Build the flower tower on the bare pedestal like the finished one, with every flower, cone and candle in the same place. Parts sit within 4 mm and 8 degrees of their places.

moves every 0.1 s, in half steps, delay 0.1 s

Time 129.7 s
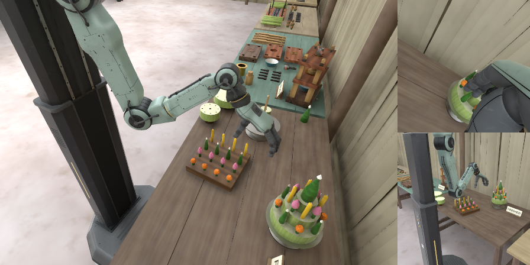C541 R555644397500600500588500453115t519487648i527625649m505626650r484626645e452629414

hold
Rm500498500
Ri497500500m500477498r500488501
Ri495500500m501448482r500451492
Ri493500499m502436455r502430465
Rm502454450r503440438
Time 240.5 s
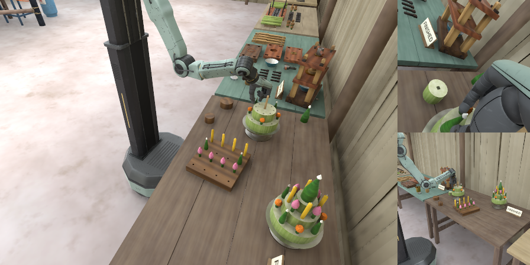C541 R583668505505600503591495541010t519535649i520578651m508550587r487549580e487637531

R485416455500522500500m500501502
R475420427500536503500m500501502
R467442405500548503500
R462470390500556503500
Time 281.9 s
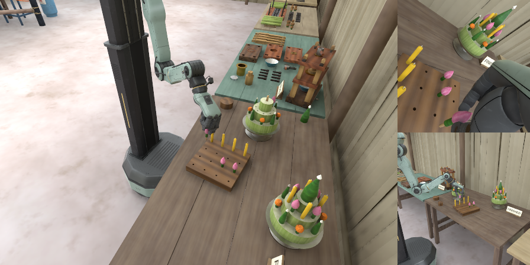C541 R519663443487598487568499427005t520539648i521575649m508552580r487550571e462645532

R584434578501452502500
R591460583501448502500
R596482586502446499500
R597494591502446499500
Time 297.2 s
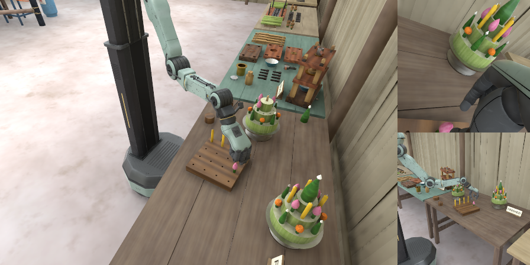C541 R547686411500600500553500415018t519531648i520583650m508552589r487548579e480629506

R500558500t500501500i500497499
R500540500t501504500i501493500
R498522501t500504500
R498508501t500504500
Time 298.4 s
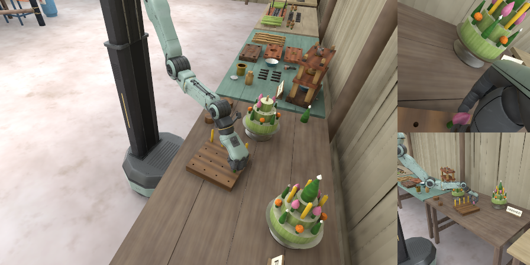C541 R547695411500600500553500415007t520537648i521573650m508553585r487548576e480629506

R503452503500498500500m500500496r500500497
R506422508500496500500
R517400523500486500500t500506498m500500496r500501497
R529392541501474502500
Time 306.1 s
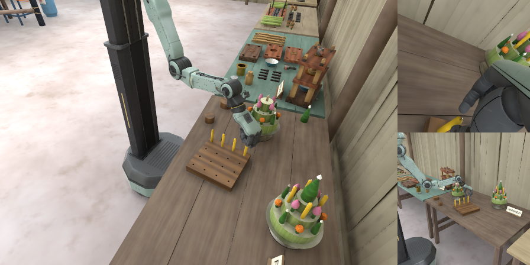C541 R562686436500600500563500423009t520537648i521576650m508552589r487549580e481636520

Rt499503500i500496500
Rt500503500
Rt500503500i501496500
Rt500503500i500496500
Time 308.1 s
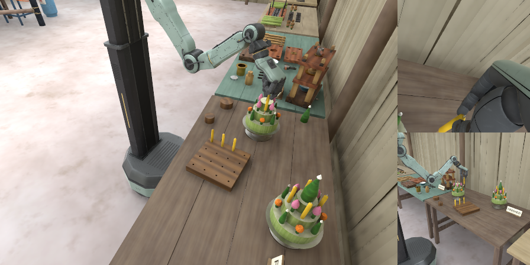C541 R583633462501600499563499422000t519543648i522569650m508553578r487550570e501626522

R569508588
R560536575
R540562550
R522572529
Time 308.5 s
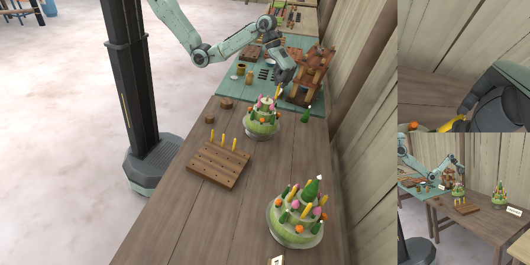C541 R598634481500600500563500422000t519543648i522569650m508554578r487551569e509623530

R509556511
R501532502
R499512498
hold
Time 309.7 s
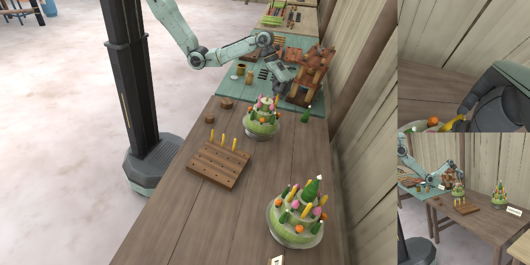C541 R601650485501600500563499423000t519543648i522569650m508554578r487551569e504628534

R500518500t501504499i501496499
R500516500t500501500i500499500
R500512500t500499500i500501500
R500506500
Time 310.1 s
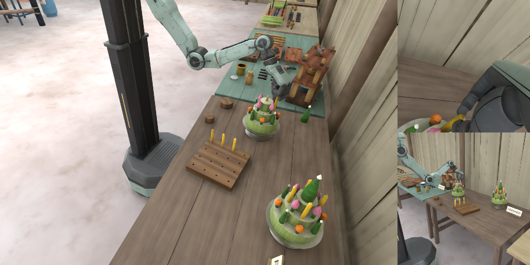C541 R601654485501600500563499423001t519542649i522570650m508554578r487551569e504629535

Rt500499500i500501500
Rt500499500
Rt500497500i499503500
Rt500495500i499505500m500500502r500499503
Ri499505500r500498506
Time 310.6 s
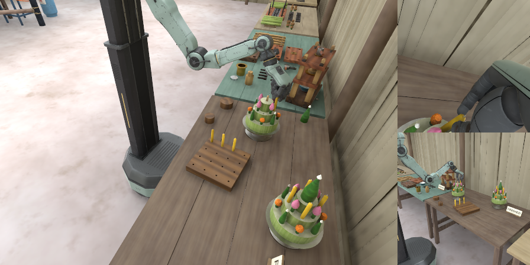C541 R601654485501600500563499423004t519540648i522572650m508554578r487551569e503629535

Rt500497500m500497506r500498508
Rm500499505
Ri500501500m500500503r500499504
Rm500500503
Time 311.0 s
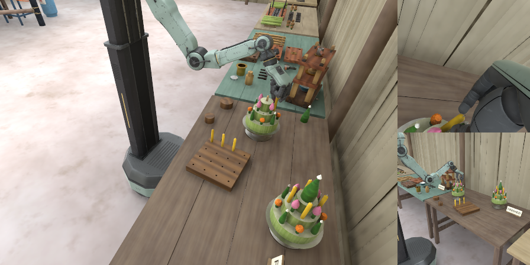C541 R601654485501600500563499423009t519536648i521577650m508552583r487549577e503629535

Rm500500503r500500502
Rr500500501
Rm500500503
Rm500500503
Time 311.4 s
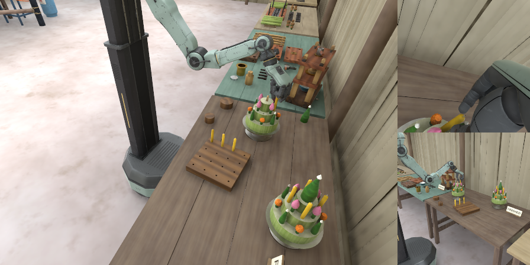C541 R601654485501600500563499423010t519536648i521577650m508552586r487549579e503629535

R499494498
R497482500
R489472493
R476466481
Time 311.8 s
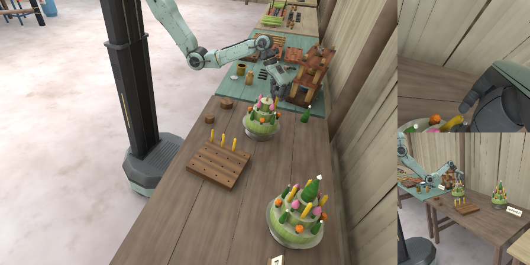C541 R601652485502600500563499423010t519536648i521577650m508552589r487549580e504629535

R454470461t500499500i499501500
R430486442
R414500429
R406508422500500503500
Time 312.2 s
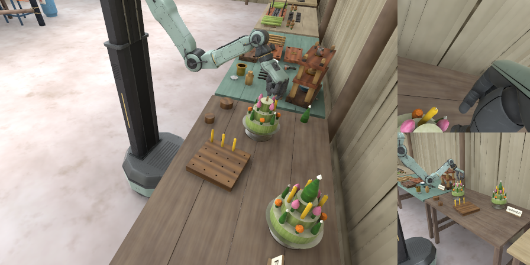C541 R588647475502600500563499423011t519535648i520578650m508552589r487549580e496632530

R407526424
R414550429
R420570434
R423582437
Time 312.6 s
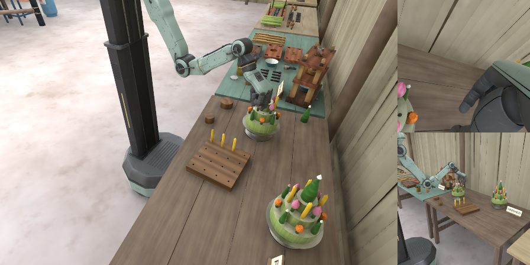C541 R570653461501600500563499423011t519535648i520578650m508552589r487549580e486636527

R428586440
R434584446500500500500
R448568457
R469540476
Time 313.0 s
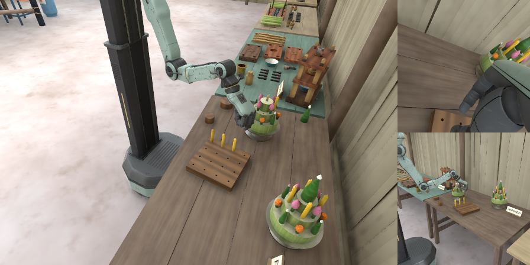C541 R552673446500600501564500423011t519535648i520578650m508552589r487549580e473641527

R487518490498500501500
hold
R500500500
hold
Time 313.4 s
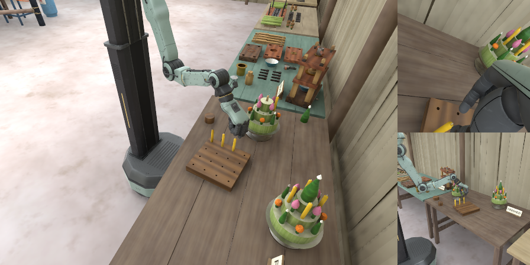C541 R549677444500600500564500423011t519535648i520578650m508552589r487548580e472642527

hold
hold
R500508500
R500518500
R500534500
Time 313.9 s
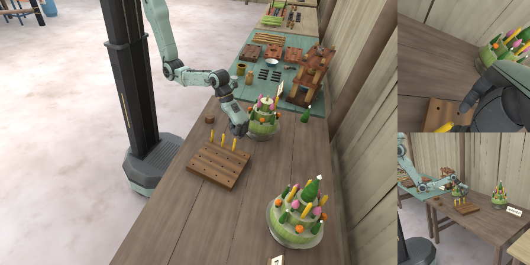C541 R549679444500600500564500423011t519535648i520578650m508552589r487548580e472642527

R500544500t500501500i500498500
R500536500t501505500i501495500
R500522500i501494500
R498510501t500504500i500494500
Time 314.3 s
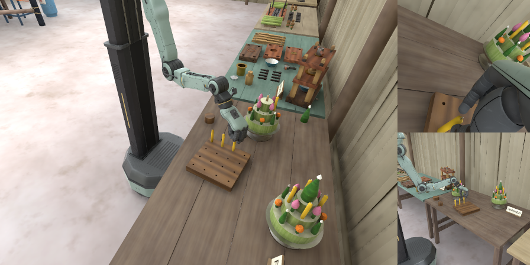C541 R549687444500600500564500423006t520538648i521574650m508552589r487548580e471643529

Rt500504500i500495500
Ri501494500
Rt500504500i501494500
Rt500501499i500497499
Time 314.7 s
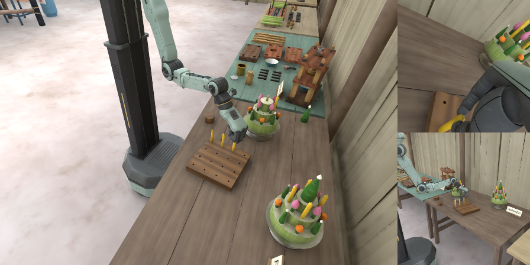C541 R549687444500600500564500423001t520541649i522569651m508552589r487548580e470643529

Rt501505498i501495497m500500498r500500498
Rt501507498i501494497m500500496r500500496
R500494500
R500480500m500500496r500500496
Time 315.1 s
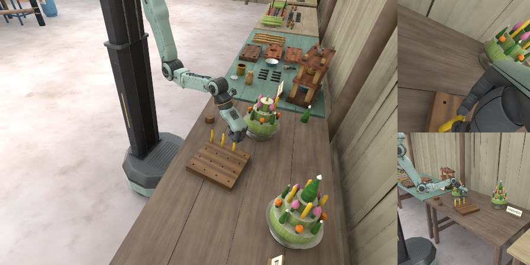C541 R549687444500600500564500423000t520541648i522568650m508552587r487549577e470643529

R502454499m500500496r500500497
R501426502m500500496r500500497
R506402508500494500500m500500496r500501497
R514390517501486502500
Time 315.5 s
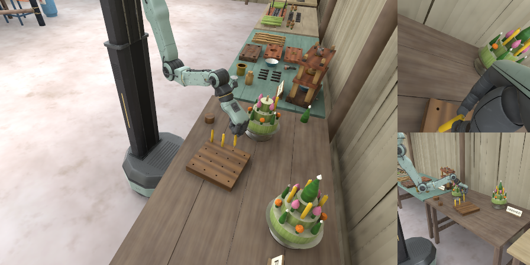C541 R549671445501600499565499424000t520542648i522568650m508552581r487549572e473641526

R527388535501476502500m500501497r500501498
R538392549501466502500r500501498
R546398558501458502500
R551402564503452500500
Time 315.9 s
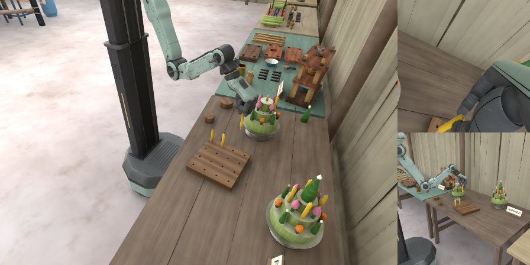C541 R557647454500600499581500441000t520542648i522568650m508553578r487550570e480637521

R553404565503450500500
R554408567500450500500
R558420572502446499500
R561436579503442500500
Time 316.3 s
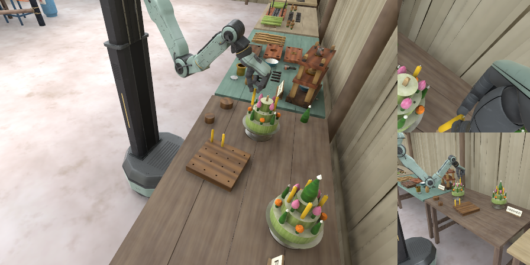C541 R569628469500600499597499477000t520542648i522568650m508553578r487550569e492628515

R564460582503440500500
R565484584503440500500
R564506582503440500500
R564522579502442499500
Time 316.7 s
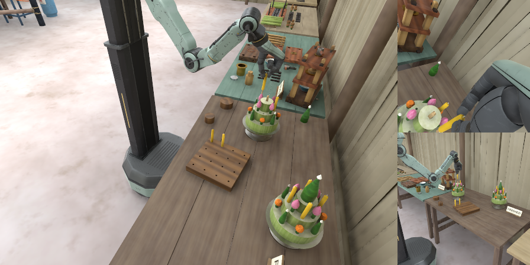C541 R582623485500600500599501516000t520542648i522568650m508553578r487550569e501622514

R556550570502448499500
R543578558502458499500
R528586536502474499500
R514580520502486499500
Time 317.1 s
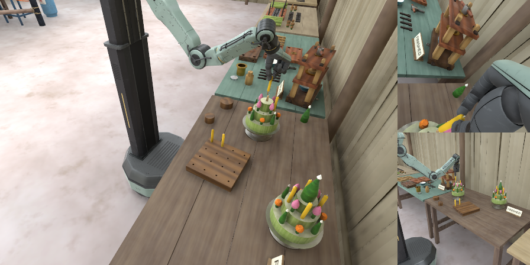C541 R593635498499600500587501550000t520542648i522569650m508553578r487550569e507619518

R504558507
R501532502
R500512500
hold
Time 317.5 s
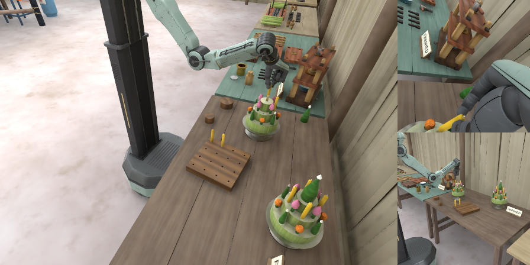C541 R595646500500600500585500553000t520542648i522568650m508553578r487550569e505622521

hold
R502504499498500501500
R500506497496500501500
R500510500496500501500
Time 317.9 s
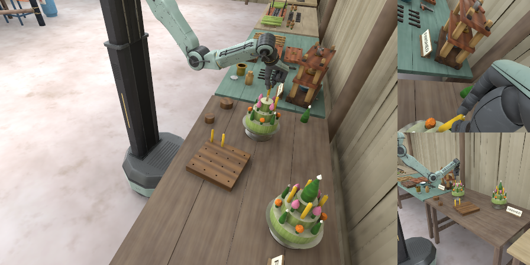C541 R595647499499600499585501553000t520542648i522568650m508553578r487550569e505622521

R500514500
R500518500
R500518500
R500518500
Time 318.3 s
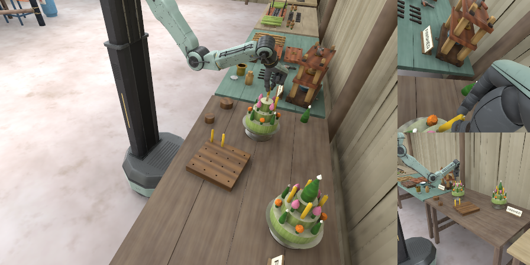C541 R595650499499600498585502553000t520542648i522568650m508553578r487550569e504623522

R500518500t501505499i501496499
R500516500t500502500i500498500
R500512500t500499500i500501500
hold
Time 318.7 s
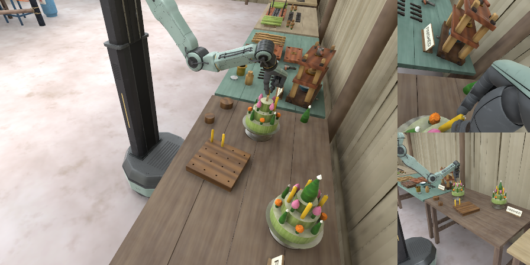C541 R595654499499600498585502553001t520541649i522570650m508553578r487550569e503624522

R500502500t500499500
Rt500499500i500501500
Rt500497500i499503500
Rt500494500i499507500m500500502r500499503
Rt500495500m500498505r500499506
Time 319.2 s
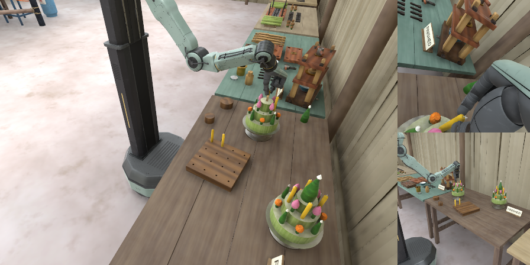C541 R595654499499600498585502553004t520539649i522571650m508553578r487550569e503624522

Rt500498500m500498506r500499507
R498498501m500498505r500499506
R498490501m500499504r500499504
R497476497m500500503
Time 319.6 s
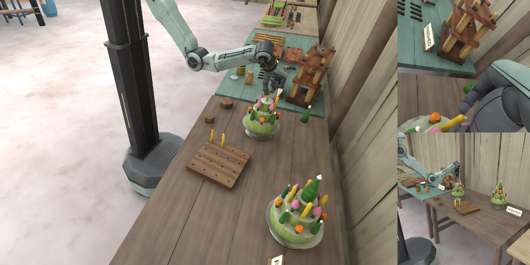C541 R595654499499600498585502553010t519535649i521577650m508551584r487549577e503625522

R488456489500506500500r500500502
R475442477500512500500m500501502
R451454458500522500500
R427474438503532500500t500499500i500501500m499501502
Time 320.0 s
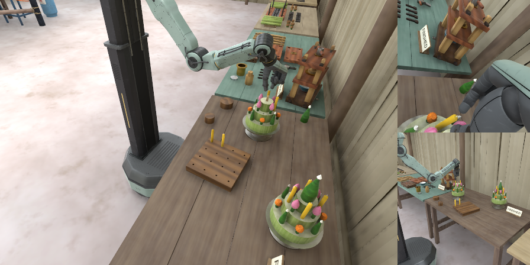C541 R590644496499600498588502547010t520535649i521577650m508551588r487548580e501625520

R413492427503540500500
R407502421500542500500
R407518421500542500500
R409538423501542502500
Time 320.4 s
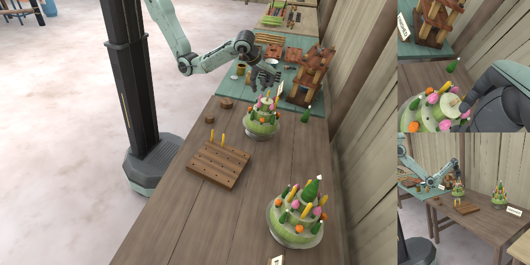C541 R571642480500600499598500518012t519534649i521578650m508552589r487548580e487633518

R417560429501538502500
R422578432500536500500
R427588436498534501500
R428592440498532501500
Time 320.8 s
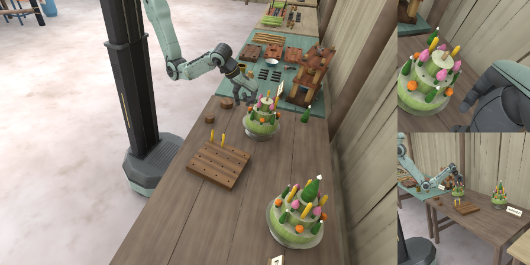C541 R554654466500600501600500492012t519534649i521578650m508552589r487548580e476638521

R434590443498530501500
R441580448497528500500
R458556465497520500500
R477530482498510501500
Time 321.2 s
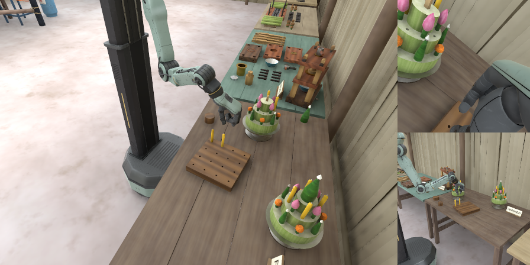C541 R538674453500600501595500467012t519534649i521578650m508552589r487548580e464644528

R492512494
hold
hold
hold
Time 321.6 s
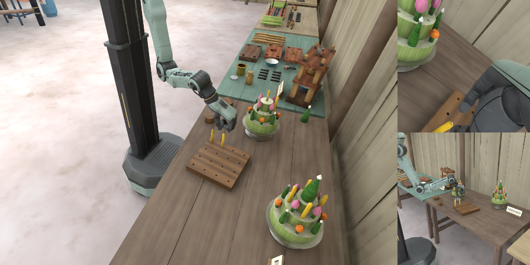C541 R536677452500600500594500465012t519534649i521578650m508552589r487548580e463644528

R502508499
R503518500
R501534502
R500544500t500502500i500498500
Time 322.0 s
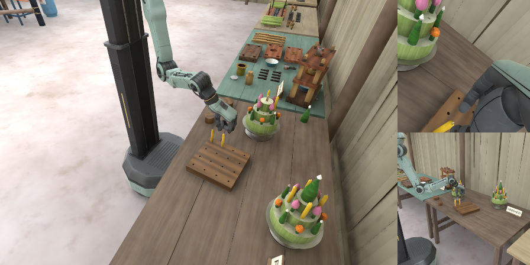C541 R536679452500600500594500465012t519534649i521578650m508552589r487548580e463644528

R500538500t500505500i500495500
R500522500t500505500i500495500
R500510500t500505500i500495500
R500502500t500504500i501495500
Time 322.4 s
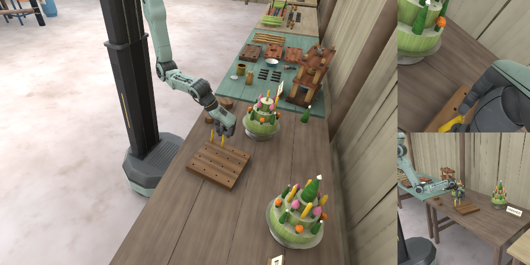C541 R536687452499600500594501465005t520539649i521574650m508552589r487548580e463645530

Rt500504500i501495500
Rt500504500i501494500
Rt500501499i500498499
Rt500505498i500495498m500500498r500500498
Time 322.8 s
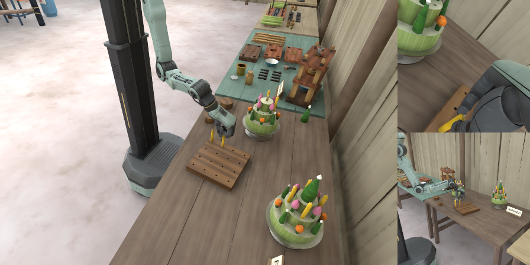C541 R536687452500600500594500465000t520542649i522570651m507552589r487548580e462645530

R500498500t501507498i501494498m501500496r500500496
R500490500i501494498
R500476500m500500496r500500496
R503446503m500500496r500500497
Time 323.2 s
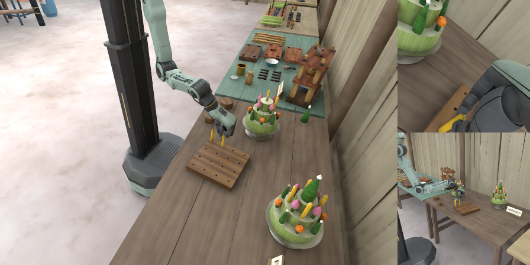C541 R536686452500600500594500465000t520542649i522569650m508552586r487548577e463645530

R506416508502498499500m500500496r500500497
R524394522502492499500m500500496r500500497
R541386539500486500500
R555392553501480502500m500501497r500501497
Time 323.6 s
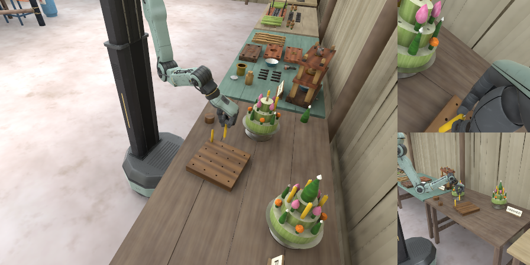C541 R539669454501600500595499468000t520542649i522569650m508552581r487549573e465643527

R567402564501476502500
R577418576501474502500
R584436584503470500500r499502499
R589460587502468499500
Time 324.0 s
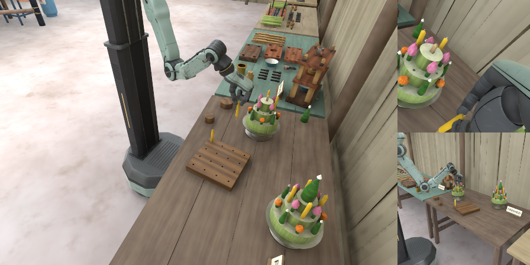C541 R556646470500600499599500487000t520542649i522569650m508553578r487550570e480637521

R592484590502468499500
R585500582503470500500
R571506568502474499500
R546516545502484499500
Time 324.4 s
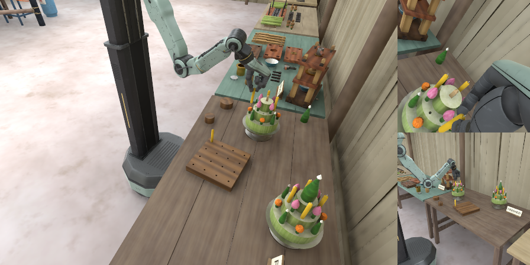C541 R573642486499600500600501508000t520542649i522569650m508553578r486551569e489634523

R522520523502492499500
R506514508
R501506502
hold
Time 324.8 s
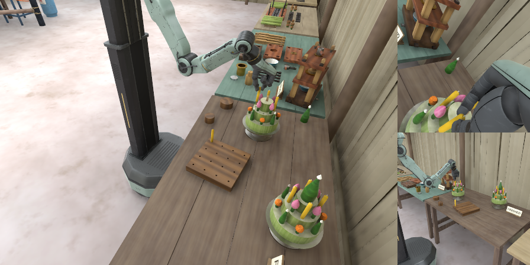C541 R580646493500600500599500516000t520542649i522569650m508553578r486551569e491633525

hold
R502502499500500497500
R500506497
R500510497
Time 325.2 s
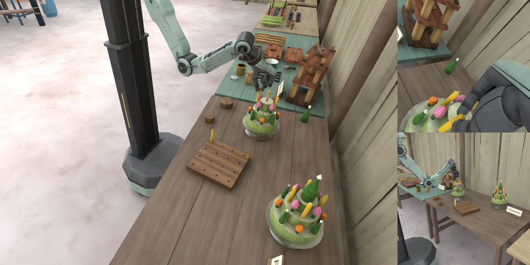C541 R580646493501600500599499516000t520542649i522569650m508553578r486551569e491633525

R500514500
R500518500
R500520500
R500520500
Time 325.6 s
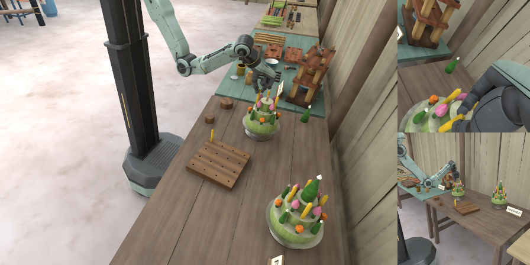C541 R580649492501600501599499516000t520542649i522569650m508553578r486551569e490634526

R500520500t500505499i500496499
R500516500t500502500i500499500
R500512500t500499500i500501500
hold
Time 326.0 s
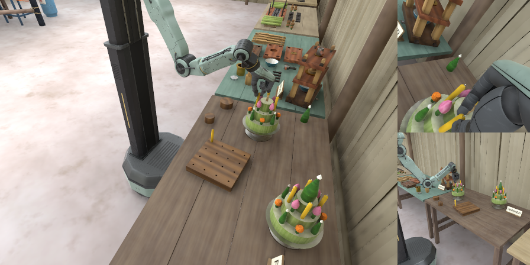C541 R580654492501600501599499516001t520542649i521570651m508553578r486551569e488635527

Rt500499500
Rt500499500i500501500
Rt500497500i499503500
Rt500494500i499507500m500500502r500499503
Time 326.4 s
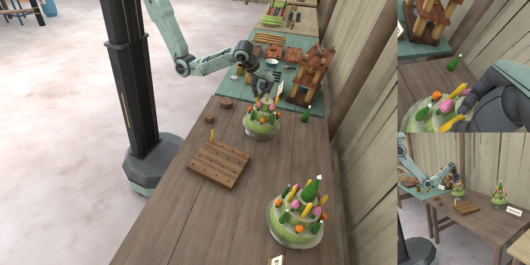C541 R580654492501600500599499516002t519541649i522571650m508553578r486551569e488635527

Ri499506500m500498505r500499506
Rt500497500m500498505r501498508
R500498500m500498505
R500488500m500499504r500499504
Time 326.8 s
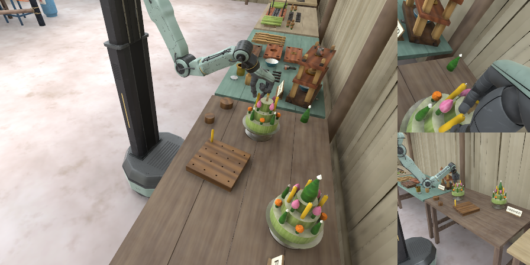C541 R580654492501600500599499516010t519535649i521577650m508551583r486549576e488635527

R496474498m500500503
R484454490500502500500m500500503r500499502
R468442480500506500500m500501502
R439454462500512500500m500501502r500500501
